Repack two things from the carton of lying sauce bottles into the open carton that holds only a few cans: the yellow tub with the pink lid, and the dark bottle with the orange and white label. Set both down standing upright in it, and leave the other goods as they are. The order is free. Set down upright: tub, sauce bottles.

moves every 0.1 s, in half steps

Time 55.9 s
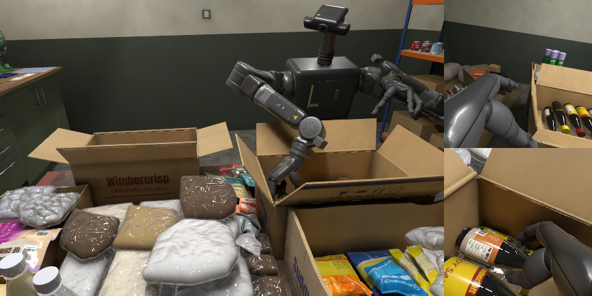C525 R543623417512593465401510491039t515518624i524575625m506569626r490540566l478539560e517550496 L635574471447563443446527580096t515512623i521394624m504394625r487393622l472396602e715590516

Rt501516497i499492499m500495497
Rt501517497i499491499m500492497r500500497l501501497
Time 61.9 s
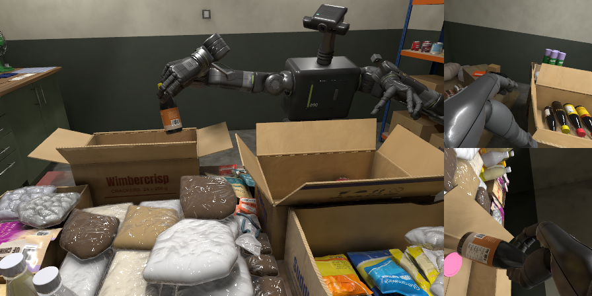C525 R453558468432573505470479407033t514522624i524572625m506568625r490543556l478542551e473561555 L635574471447563443446527580096t515512623i521394624m504394625r487393622l472396602e716590517

R390516508512484518500e501628470
R389516507514484517500e510596474
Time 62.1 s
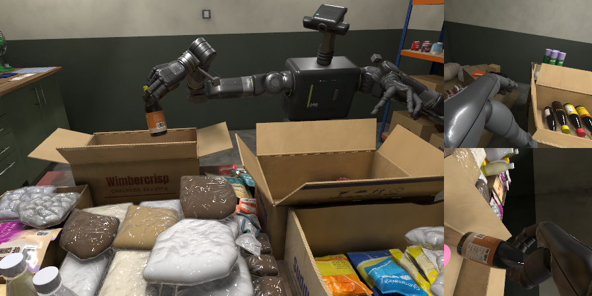C525 R445559468428570504476481405033t514522624i524572625m506568625r490543556l478542551e473575551 L635574471447563443446527580096t515512623i521394624m504394625r487393622l472396602e716591517

R387514511512486518500t504531490e508560488
R390518511512486518500
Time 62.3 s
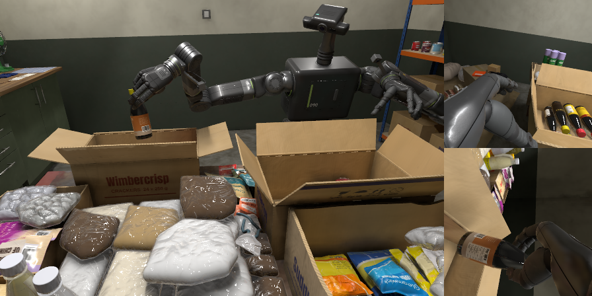C525 R430562468423564503483485403033t515522624i524572625m506568625r490543556l478542551e474582550 L635574471447563443446527580096t515512623i521394624m504394625r487393622l472396602e716590517

R391528512512486518500
R397542510511486517500
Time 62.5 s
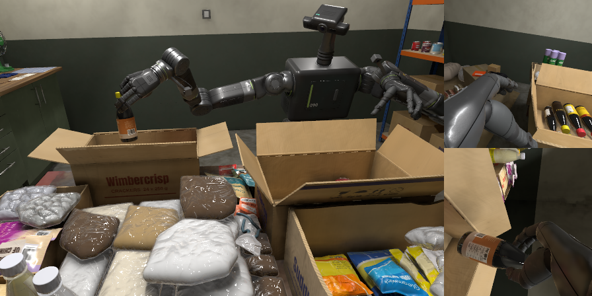C525 R418565469420559503489489401033t515522624i524572625m506568625r490543556l478542551e474586550 L635574471447563443446527580096t515512623i521394624m504394625r487393622l472396602e716591517

R405558508510486515500
R423576507509488514500
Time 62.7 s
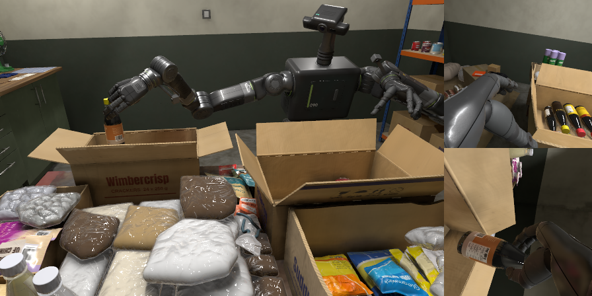C525 R408571470417556501494493400033t516522624i524572625m506568625r490543556l478542551e475589549 L635574471447563443446527580096t515512623i521394624m504394625r487393622l472396602e716591517

R440590506507490512500
R463602505505492509500
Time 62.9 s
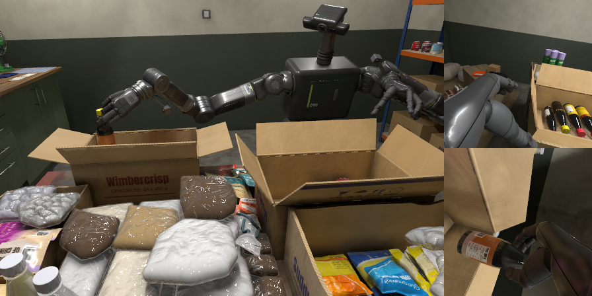C525 R401581470415552499498496400033t516522624i524572625m506568625r490543556l478542551e477595550 L635574471447563443446527580096t515512623i521394624m504394625r487393622l472396602e716591517

R478606505504494507500
R488602505
